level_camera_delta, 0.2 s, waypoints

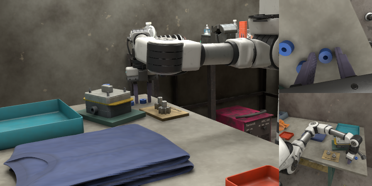R -4 314 1292, 0 100 1, 99 0 12, 36. Base. Camera 328, -1 22 98, 100 6 0

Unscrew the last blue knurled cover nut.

R499448499500544501500 B500500500
